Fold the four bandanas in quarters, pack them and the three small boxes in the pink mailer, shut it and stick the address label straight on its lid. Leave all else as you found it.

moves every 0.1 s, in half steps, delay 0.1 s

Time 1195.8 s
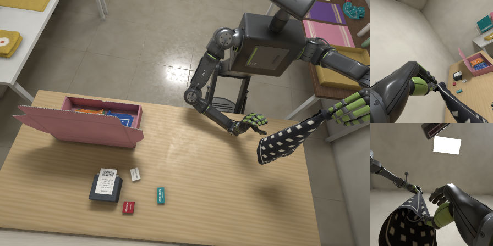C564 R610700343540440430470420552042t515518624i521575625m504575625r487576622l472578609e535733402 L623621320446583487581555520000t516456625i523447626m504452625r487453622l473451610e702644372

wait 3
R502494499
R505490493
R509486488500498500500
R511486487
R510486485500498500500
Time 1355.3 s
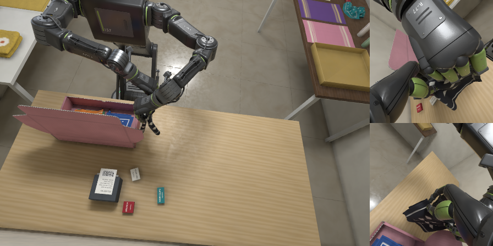C564 R481703380499599489600501494000t519549621i521568624m504546626r487553622l473555610e386651411 L478703353500599488600500494000t517462625i521446626m504451626r487453622l472451610e540664417

hold
hold
hold
hold
hold
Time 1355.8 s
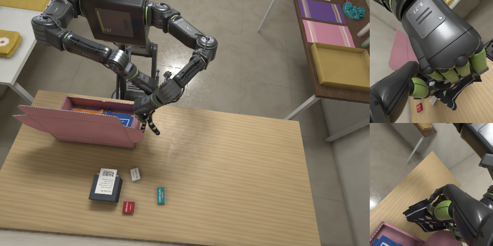C564 R481703380499599489600501494000t519549621i521568624m504546626r487553622l473555610e386651411 L479703353500599488600500494000t517462625i521446626m504451626r487453622l472451610e540664417

hold
hold
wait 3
R497500502 L497500502
R493508499 L496506500
R489518497e495526491 L492516498
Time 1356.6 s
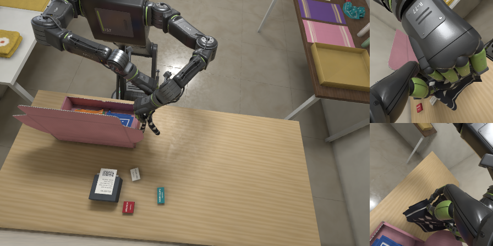C564 R481703380499599489600501494000t519549621i521568624m504546626r487553622l473555610e386651411 L478703353500599488600500494000t517462625i521446626m504451626r487453622l472451610e540664417

R487528493e491538489 L487528493
R484534493499500498500e489542488 L484536493
R483538494e484550488 L484538495
R483540498e485550490 L486538499498498501500
R486542503e489546492 L488540502
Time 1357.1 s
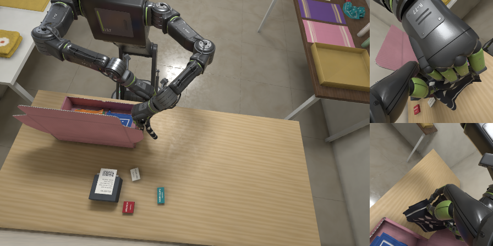C564 R477713378500599489600500495000t519549621i521568624m504546626r487553622l473555610e382663408 L475714351499599488600500495000t517462625i521446626m504451626r487453622l472451610e538668415

R486542503498498501500e488542495 L489544504
R486540503e487530498 L486542503
R483534503 L483534503
R475524505500500496500 L475522505501500497500
R467514507499500494500 L467512507499500494500
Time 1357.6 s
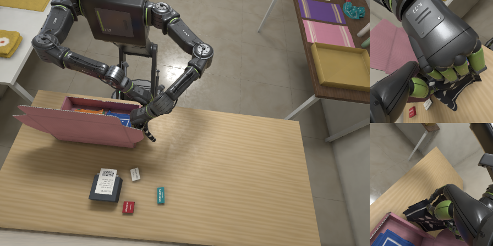C564 R473724378500599488600499495000t519549621i521568624m504546626r487553622l473555610e377670407 L471724351500599488600499495000t517462625i521446626m504451626r487453622l472451610e536672414

R457508505499500494500 L456506506498500492500
R451506507501500493500 L451504507499498494500
R448504506501498493500 L451504507501498493500
R451508507501498493500 L453506506500500491500e462488477
R456512506501500493500e453514510 L455510505499500494500
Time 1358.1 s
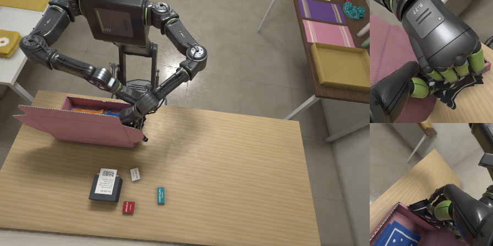C564 R461726379507599488600492496000t519549621i521568624m504546626r487553622l473555610e362675409 L459727352507599488600492496000t517462625i521446626m504451626r487453622l472451610e529670409

R459516504499500494500 L460514506499498494500
R462522505499498494500 L463520507499498494500
R463528507501498493500 L464526506499500494500
R464528506501500493500 L465528503499500494500
R466530505501500493500 L465530503498500492500
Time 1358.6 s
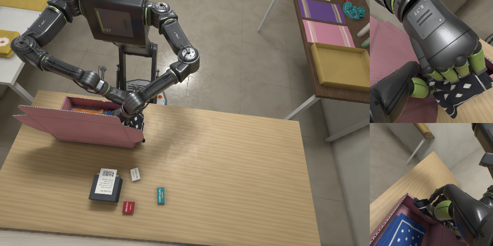C564 R451733379514598487599485497000t519549621i521568624m504546626r487553622l473555610e350681413 L449733353513598487599486497000t517462625i521446626m504451626r487453622l472451610e520671405

R466532505501498493500 L466530505500500491500
R467530507501498493500 L469530506500498491500
R469532506500498491500 L471530505500498491500
R471532505499498489500 L471530505497498490500
R471534505499500489500 L471530505497498490500e453502485
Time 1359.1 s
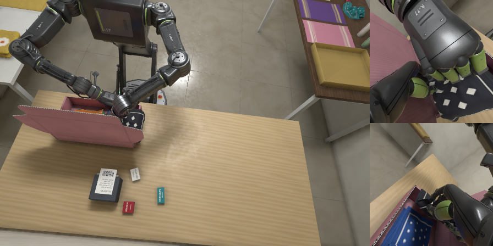C564 R443742380523597487597477498000t519549621i521568624m504546626r487553622l473555610e341691418 L440742353522597487597477498000t517462625i521446626m504451626r487453622l472451610e510673401

R471534505499500489500 L471532505499500489500
R469534506499498489500 L470530503499500489500
R469532506500498488500 L472532504499498489500
R471534505500498488500 L472532504499498489500
R472534507499498489500 L471532505499498489500
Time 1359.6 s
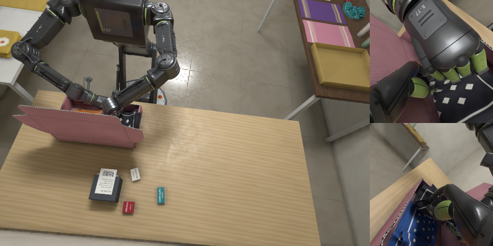C564 R435751381533593487594466499000t519549621i521568624m504546626r487553622l473555610e335702427 L433752354533594487594467499000t517462625i521446626m504451626r487453622l472451610e498675398

R472532507500498491500e484534529 L470528503499498489500
R469530506500498491500e486532528 L470528503499500489500
R467528507501500493500e488526527 L468526504498500492500
R467526507501500497500 L466522505
R466520505 L466520505
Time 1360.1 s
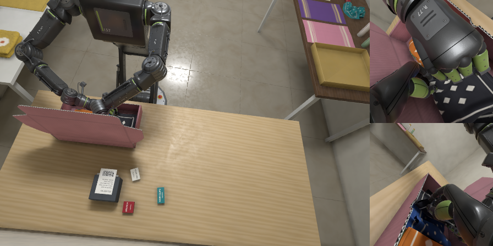C564 R426759381540591487591460500000t519549621i521568624m504546626r487553622l473555610e330710435 L424760355540591487591459501000t517461625i521446626m504451626r487453622l472451610e484680398

R467518507 L466518505
R471514505 L472512504
R480508504 L481508503
R490502503 L491502500
hold
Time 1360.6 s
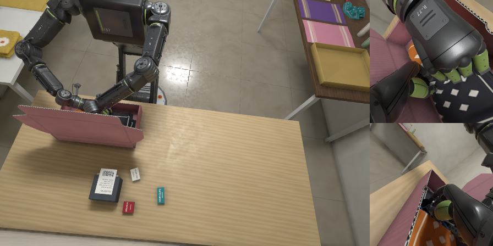C564 R419763382540591487591459500000t519549621i521568624m504546626r487553622l473555610e328712439 L417764355540591487591459500000t517462625i521446626m504451626r487453622l472451610e477684399

Rt497501500
Rt498503499i500498500m500497498 Lt499486495i499507497m501505497
Rt498505498i500497500m500496497 Lt500484495i499508497m501506497
Rt498506497i500497500 Lt500482494i499509497
Rt498507496i500496499m501495497 Lt500480492i499510496m500507496
Rt499509496i500496499m501494497 Lt500479491i499512495m500508496
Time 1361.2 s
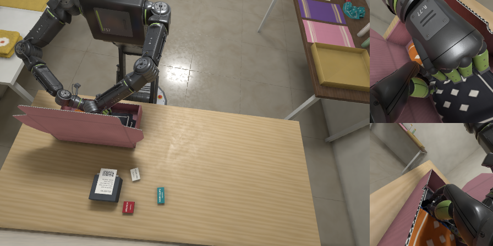C564 R419763382540591487591460500000t518551621i521566624m504547625r487553622l473555610e328712438 L417764355540591486591460501000t517461625i521446626m504451626r487453622l472451610e477684399

Lt500478491
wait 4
Rt499506497m501496497r500501500l500501500 Lt500480492i499511496m501506497r500499500l500499500
Rt498495501i500498500m500505499r500506500l499506500 Lt499492496i499502498m501497498r500493500l499495500
Rt497481503i500500501m500515500r501508500l500508500 Lt498507499i499491500m500486501r500483500l499484501
Rt496476504i500501501m500519500r500511500l500509500 Lt498513499i500486500m500484500r500482500l499481500
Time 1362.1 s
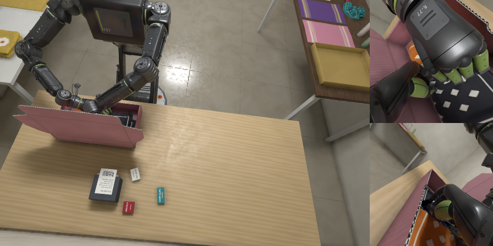C564 R419763382540591487591460500000t518546622i521566625m504552625r487558621l472560610e328712438 L417763355540591486591460501000t517460624i521444625m503447625r487446622l471445610e477684399

Rt497476503m500517500r500509500l500507500 Lt498516501i500487500m501487499l501487499
Rt499489501m500508500r500507500l500507500 Lt499509501i500494500m501491499r500493500
Rt500496500m500502500 Lm501496500l501497500
Ll500498500
L502498503
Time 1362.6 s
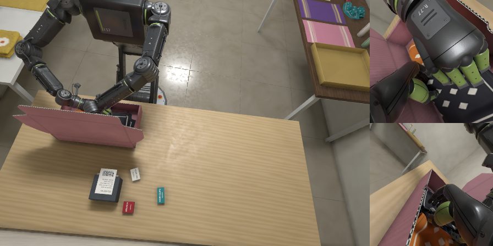C564 R419763382540591487591460500026t515526624i521567625m504568625r488568622l472569610e328712439 L417763355540591486592460501026t515474625i521433625m504433625r487432622l472431609e477684399

Li500499500
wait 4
Lm499499500
hold
Rt500500501
hold
hold
hold
R497490502 L497490502m501500500
R492480502 L490480503i501499500
R488470502 L486470503e488500500
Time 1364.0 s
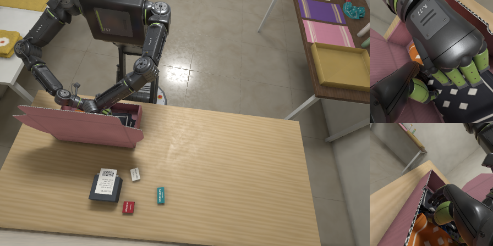C564 R418762382540591487592460500026t515526625i521567625m504567625r488568622l472569610e327711439 L416762355540591487591460500027t515474625i521432625m504432625r487432622l472430609e477683399

R486466503t500500499 L486464503i500501500e494502501
R488460502500500504500 L490462503500500504500e504500500
R494458501500502509500 L495458503500502509500e511496496
R497458502501502511500 L497458504501502511500
R498458501501502511500 L497458504501500511500
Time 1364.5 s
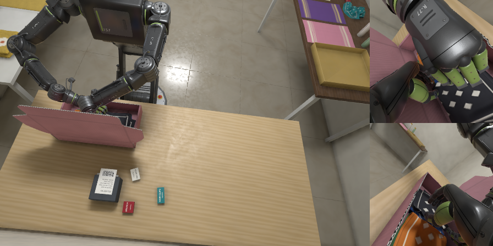C564 R414752382536592487593464499026t515526624i521567625m504567625r488568622l472569610e323705439 L413753355536592486593464500027t515474625i521433625m504432625r487432622l472430609e478682399

R498456501500502512500e494458485 L499458503501500513500
R499458503500502512500 L499460503501502513500
R501466502501500511500 L501466502500502509500
R503476501502500508500 L501476502501502506500
R503486501 L503486501
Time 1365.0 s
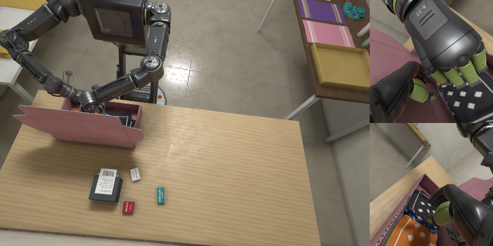C564 R413743382526596487596473498026t515526624i521567625m504567625r488568622l472569610e322695436 L411743355526596487596473498027t515474625i521433625m504432625r487432622l472430609e484679398

R501494502498500501500
L502498503
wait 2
R504498503
hold
L504498503
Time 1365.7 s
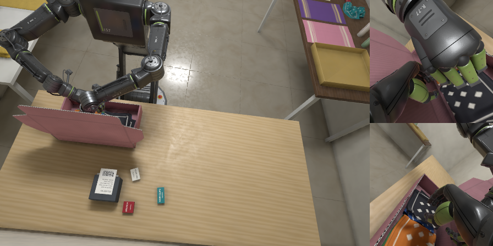C564 R413742382525596487597474498026t515526624i521567625m504567625r488568622l472569610e322694435 L411742355526596487597474498027t515474625i521433625m504432625r487432622l472430609e485679398

hold
L504498503
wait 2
R491478505503504505500t500488500i500512500m500512500r500511500l500512500 L516478505501498506500t500511500i500488500m500489500r501490500l500488500
R480458509507506512500 L533454507505496513500t500516500i500483500m500485500r501485500l500484500
R469440515510508517500r500510500l500510499 L552432508509494520500i500485500m500486500r500486500e573478500
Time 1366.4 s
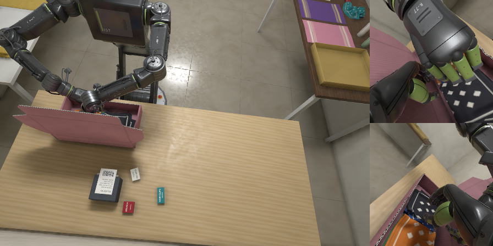C564 R411738383521597488598478496043t515518624i521576625m504576625r488576622l472579610e320690436 L415738356521597489598479499044t515483625i521423626m504423625r488423622l472420610e491677398

R461432520514512522500 L563426511513494523500l501494500
R455434523515514524500 L570432511514494524500m500497500l500497500
R452444524514514522500 L573450512513494523500
R448456526510514515500e478462526 L576474513509492516500t500501500
R445464528505516509500 L578490514505492509500
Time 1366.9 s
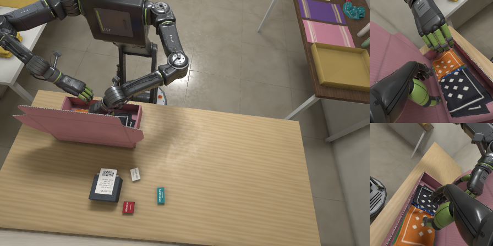C564 R397723389502600499598498482050t515514624i521579625m504579625r488580622l472582609e315677440 L433723359502600499600498504059t515490625i521416625m504416625r487416622l472413609e516676403

R441472533502516503500 L582496516502490503500e575500532
R438476537500516500500 L586498519501490502500e572494535
R436476538500518500500 L590498518502490499500e572498543
R437478539502518499500 L594498517502490499500
R437482539503518501500 L594500517500490500500
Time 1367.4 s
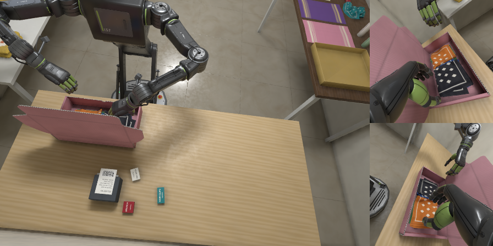C564 R381717398500600499595499467050t515514624i521579625m504579625r488580622l472582609e307675455 L454723363500600500599500512060t515491625i521416625m504416625r487416622l472413609e533675411

R436484538501518502500 L595500518500490500500
R436486540500516500500 L595498518502488499500
R436488542500516500500 L594498517502488499500
R436488540500518500500 L591500516500490500500e546496554
R436490538500520500500 L590502514500490500500e542492555
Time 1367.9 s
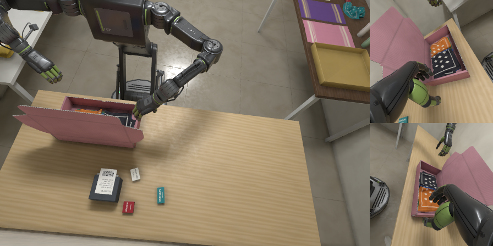C564 R362713409501600499587499450050t515514624i521579625m504579625r488580622l472582609e300675483 L483723368500600500597500524060t515491625i521416625m504416625r487416622l472413609e552677429

R438490537503522501500 L590506514500490500500
R438490537503522501500 L590512514502490499500
R438492537500522500500 L587516513502490499500
R438494537500522500500 L587518513500488500500
R436494538501522502500e514508566 L588524515500488500500
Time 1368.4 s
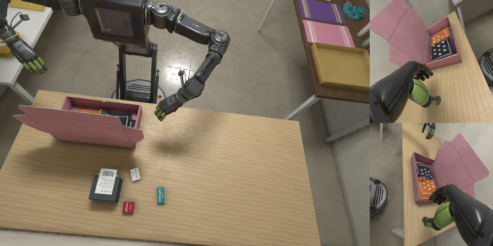C564 R346711418501600500576499435050t515514624i521579625m504579625r488580622l472582609e301675500 L505726371500600500595500533060t515491625i521416625m504416625r487416622l472413609e559677441

R440494536501520502500e517512559 L585524512500490500500e510506526
R454496528500516500500 L567518509500492500500e512496525
R467498518500512500500 L545512507499494498500
R483502510 L523508503
hold
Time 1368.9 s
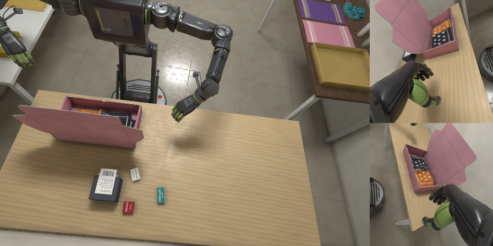C564 R333710425500600500565499424050t515514624i521579625m504579625r488580622l472582609e306677515 L523732373500600500592500540060t515491625i521416625m504416625r487416622l472413609e564678451

hold
R500498500
hold
hold
L498498501
hold
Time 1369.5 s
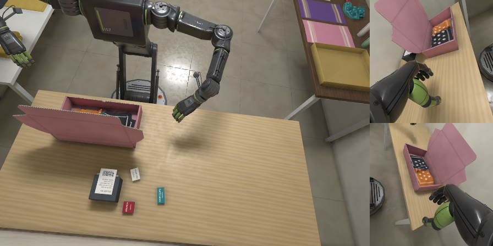C564 R333710425500600500565500424050t515514624i521579625m504579625r488580622l472582609e305677514 L523732373500600500592500540060t515491625i521416625m504416625r487416622l472413609e564678451

L497498499
hold
hold
L501498502
B501502498
B506510491
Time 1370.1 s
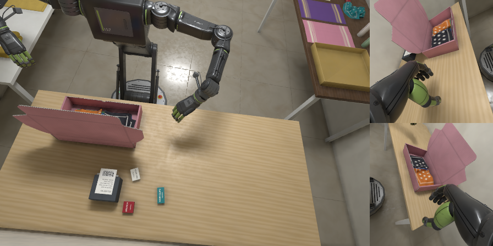C564 R333711425500600500565500424050t515514624i521579625m504579625r488580622l472582609e306677515 L522732373500600500592500540060t515491625i521416625m504416625r487416622l472413609e564678450

B512521482
B518531473
B524540465
B529546459
B532552454
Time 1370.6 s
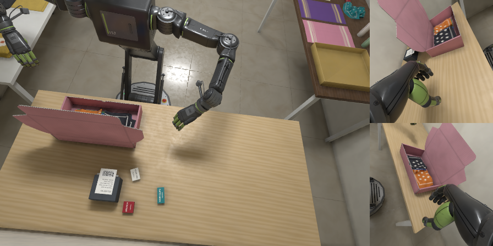C564 R340710425500600500559500419050t515514624i521579625m504579625r488580622l472582609e319677516 L525731358500600499595500533060t515491625i521416625m504416625r487416622l472413609e572678432

B533553452
B533554451
B532551454
B530548457
B525540464
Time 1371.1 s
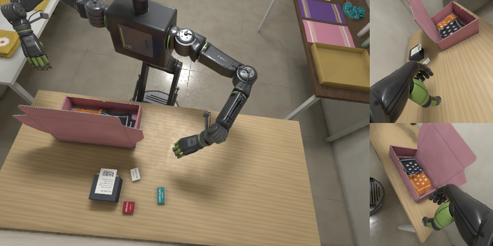C564 R357710422500600500543500410050t515514624i521579625m504579625r488580622l472582609e352677515 L526732322500600500599500515060t515491625i521416625m504416625r487416622l472413609e586678387

B520533470
B514523479
B507513488
hold
hold
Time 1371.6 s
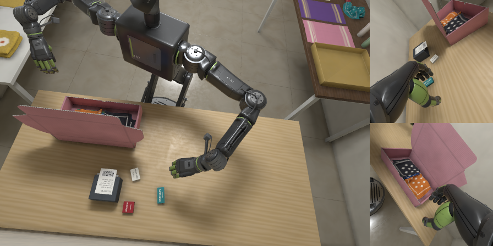C564 R365710418500600500534500406050t515514624i521579625m504579625r488580622l472582609e370677512 L523732302500600500600500505060t515491625i521416625m504416625r487416622l472413609e589677361

hold
hold
hold
R503498496
hold
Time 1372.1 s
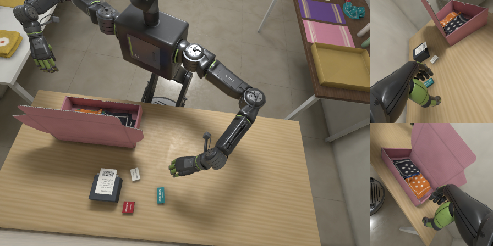C564 R365711419500600500534500406050t515514624i521579625m504579625r488580622l472582609e370677512 L523732303500600500600500505060t515491625i521416625m504416625r487416622l472413609e589678361

hold
hold
L486500487t500498500i500501500m500501500l500501500
L473506472t501493500i500504500m500502500
L461514458t500498500i500501500m500501500
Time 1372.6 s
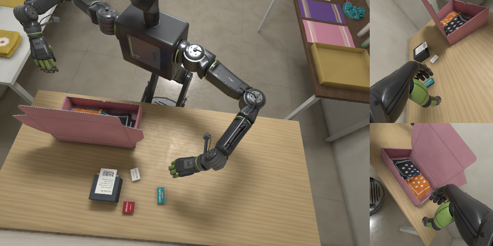C564 R365710419500600500534500406050t515514624i521579625m504579625r488580622l472582609e370677512 L522732302500600500600500505060t515491625i521416625m504416625r487416622l472413609e588678360

L454520450t500501500
L452524451500498500500
L454528455
L462534460
L466536464
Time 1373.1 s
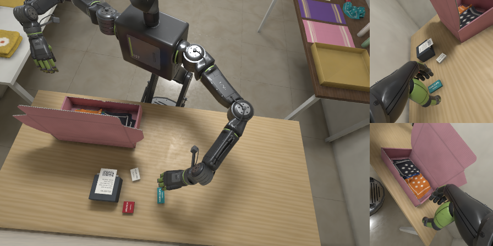C564 R365711418500600500534500406050t515514624i521579625m504579625r488580622l472582609e370677512 L509739288500600501600500506057t515489625i521417625m504417625r487416622l472414609e572683346

L471538468e453514473
L473542472
L477548476
L480556481
L488546486
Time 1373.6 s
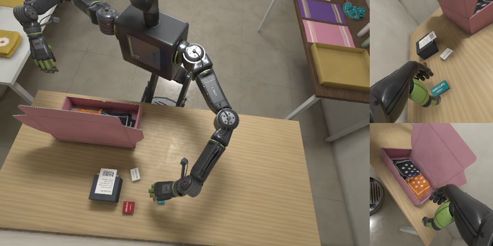C564 R364711418500600500534500406050t515514624i521579625m504579625r488580622l472582609e370677512 L501752280500600501600500506057t515489625i521417625m504417625r487416622l472414609e559689340

L493532492
L498516497
L500504500
hold
hold
hold
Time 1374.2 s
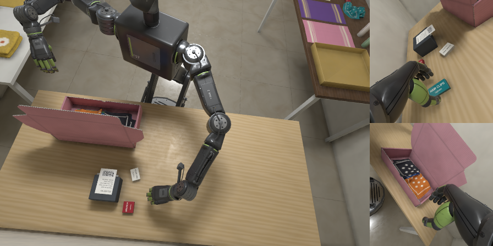C564 R364711418500600500534500406050t515514624i521579625m504579625r488580622l472582609e370677512 L499758278500600500600500506057t515489625i521417625m504417625r487416622l472414609e556692340

hold
L503498501
hold
hold
L503498501
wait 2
L501504502
L501514502
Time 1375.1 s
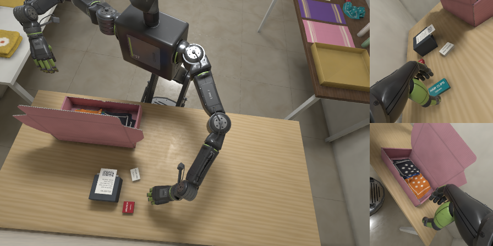C564 R365711418500600500534500406050t515514624i521579625m504579625r488580622l472582609e370677512 L500759278500600500600500506057t515489625i521417625m504417625r487416622l472414609e556692340

L503522501498498501500
L502528499
L502530499
L501528502
L503520501
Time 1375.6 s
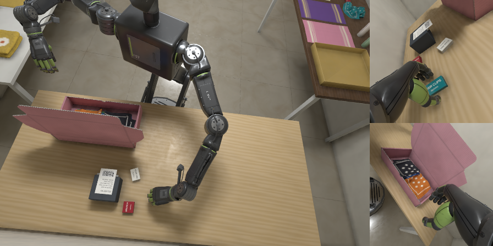C564 R365711418500600500534500406050t515514624i521579625m504579625r488580622l472582609e370677512 L500767277500600500600500507057t515489625i521417625m504417625r487416622l472414609e553696340

L503514501
L502506499
L500500500
hold
hold
Lt500496500i500505500m500505500r500505500l500505500
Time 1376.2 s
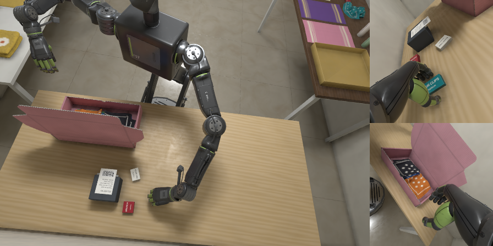C564 R364711418500600500534500406050t515514624i521579625m504579625r488580622l472582609e370677512 L500769277500600500600500507057t515489625i521417625m504417625r487416622l472414609e552697340

hold
Lt500496500i500505500m500505500r500505499l500504500
Lt500496500i500505500m500505500r500505500l500504500
Lt500496500i500505500m500505500r500505500l500504500
Lt500496500i500505500m500505500r500505500l500504500
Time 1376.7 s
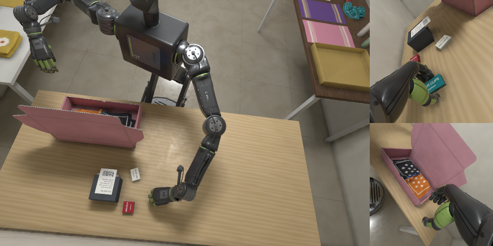C564 R364711418500600500534500406050t515514624i521579625m504579625r488580622l472582609e370677512 L500769277500600500600500507044t515484625i521425626m504425625r487424622l472421609e552697340

Lt500495500i500505500m500505500r500505500l500504500
Lt500495500i500505500m500505500r500505500l500504500
Lt500495500i500506500m500505500r500505500l500504500
Lt500495500i500506500m500505500r500505500l500505500
Lt500498500i500501500m500501500r500507500l500507500
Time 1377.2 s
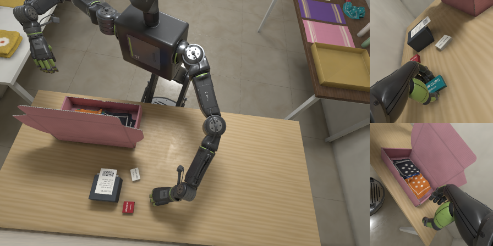C564 R364711418500600500534500406050t515514624i521579625m504579625r488580622l472582609e370677512 L500769277500600500600500507032t515479625i521432626m504432626r487431622l472428609e552697340

Lt500492498i500503499m500501499l500507500
Lt501486497i500505498m500502499r500502499
Lt501483496i500507498m500503499r501503499
Lm500503499
Li499509498m500504499r500502499l500502500
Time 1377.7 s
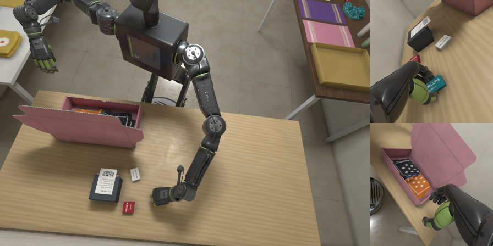C564 R365711418500600500534500406050t515514624i521579625m504579625r488580622l472582609e370677512 L500769277500600500600500507030t516477624i521432625m504432625r488434622l472434609e552697340

Lt499485497
Ll500501500
Li500509498
hold
hold
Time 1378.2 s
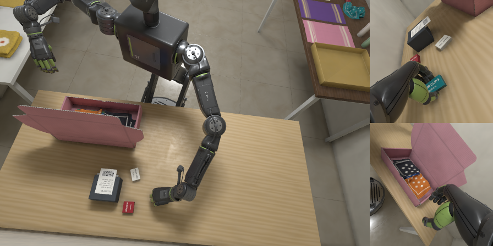C564 R365711418500600500534500406050t515514624i521579625m504579625r488580622l472582609e370677512 L500769277500600500600500507030t515477625i521432625m504432625r487433622l472436609e552697340

hold
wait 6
L502474503e509482495
L503450505e522468499
L508440514e537466505
L510440526e543468508
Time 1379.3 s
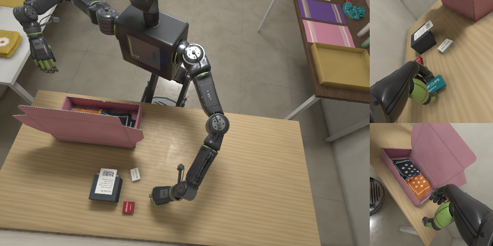C564 R364711418500600500534500406050t515514624i521579625m504579625r488580622l472582609e370677512 L500761278500600499600500507030t515477625i521432625m504432625r487433622l472436609e557692340

L515444547503502501500e556466519
L519452567
L521462587500504500500
L519464597500504500500
L520472601
